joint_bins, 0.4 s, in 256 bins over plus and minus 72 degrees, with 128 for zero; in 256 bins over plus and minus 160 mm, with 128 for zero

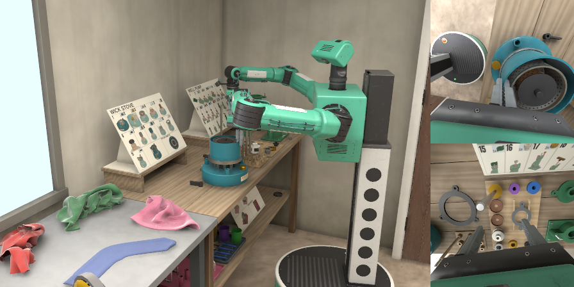R joints 108 62 -97 102 -80 96 48, 566 -373 997, 0 0 -100, -14 -99 0, 79. L joints 105 36 -95 119 102 -88 -20, 470 104 966, 0 1 -100, 98 -21 0, 3. Torso joints 542. Base. Camera 256 2037 1570, 16 -94 -30, -99 -17 0

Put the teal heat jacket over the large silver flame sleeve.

128 128 128 128 128 128 128 183 128 128 128 128 128 128 128 41 128 128 128 128
